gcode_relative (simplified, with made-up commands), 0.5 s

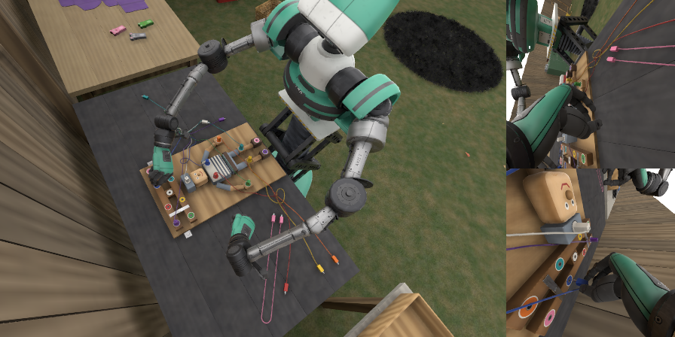R 685 -52 71, 71 1 -71, -1 100 1, 1, tips 23 36 125, 22 59 127, 5 44 116, -9 33 67, -20 34 60. L 520 256 66, 17 -41 -90, 92 39 0, 9, tips 21 -30 124, 21 -63 125, 5 -44 116, -9 -33 67, -20 -34 60. Base. Camera 671 409 928, -34 -33 -88, -83 55 12

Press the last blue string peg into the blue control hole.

T1 G91 G1 X0.4 Y-2.7 Z-4.8 A0.0 B0.0 C0.0 S0.0
T2 G91 G1 X0.0 Y0.0 Z0.0 A0.0 B0.0 C0.0 S9.3
